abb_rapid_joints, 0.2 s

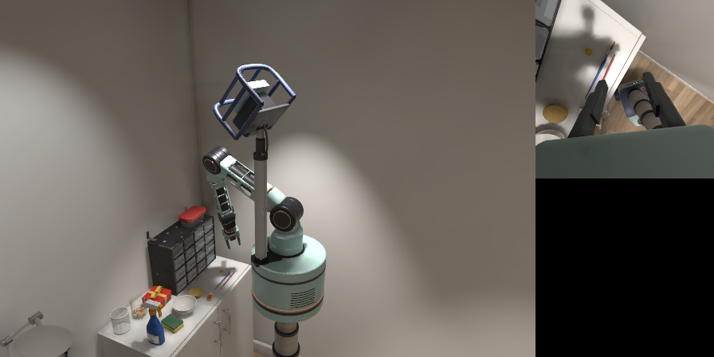R joints -46 55 -21 123 27 0 10, 445 139 1001, 21 -22 -95, -6 -98 21, 51. Torso joints 410. Camera -1302 590 2107, 87 -33 -36, -35 -94 0
MoveAbsJ [-46.1,55.3,-21.0,123.5,26.6,-0.2,9.9], vmax, fine, tool0;
g_MoveTo 51.3;
Set_torso [409.9];

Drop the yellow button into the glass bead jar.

MoveAbsJ [-37.6,58.7,-11.7,121.4,19.6,-10.5,5.0], vmax, fine, tool0;
g_MoveTo 29.3;
